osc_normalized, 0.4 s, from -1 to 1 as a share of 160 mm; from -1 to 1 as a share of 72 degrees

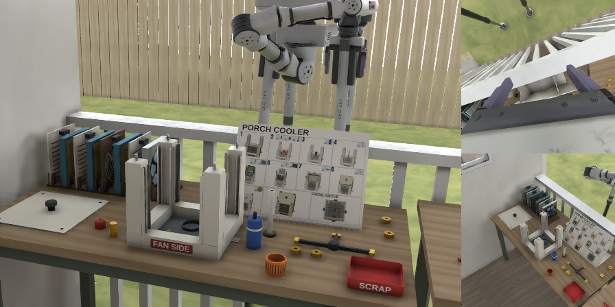R 426 224 424, 0 0 -100, 0 100 0, 110. Base. Camera 2244 605 658, -88 -39 -29, -41 91 3

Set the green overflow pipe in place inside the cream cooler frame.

[0.000, 0.000, 0.000, 0.000, 0.000, 0.000, -1.00, 0.288, -0.342, 0.030]
